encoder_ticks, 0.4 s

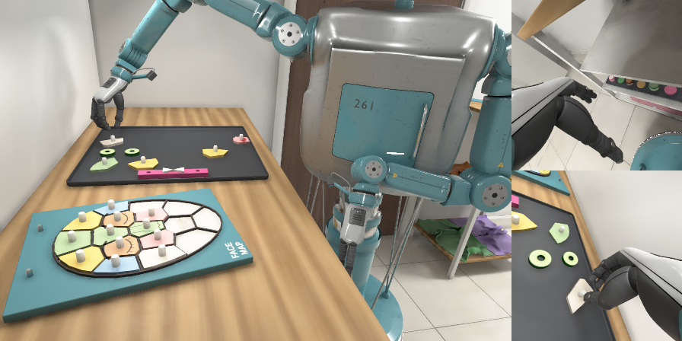R joints 23 118 -94 77 46 38 71, 188 -744 863, 0 0 -100, 94 -34 0, 18, tips 15 30 125, 24 63 126, 6 63 125. L joints 16 10 -75 109 -20 -93 73, 267 -21 654, -14 0 -99, -99 0 14, 96, tips 15 12 123, 21 -106 124, 4 -106 125. Torso joints 239. Base. Camera 975 -53 1181, -87 -26 -42, -31 95 6
2310,3389,981,2927,2570,2480,2853,18,15,30,125,24,63,126,6,63,125,2230,2160,1197,3291,1818,988,2877,96,15,12,123,21,-106,124,4,-106,125,239,0,0,2048

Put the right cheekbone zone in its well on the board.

2321,3372,973,2921,2577,2469,2839,18,15,29,125,24,64,126,6,63,125,2230,2159,1197,3290,1818,988,2877,96,15,12,123,21,-106,124,4,-106,125,239,0,0,2048
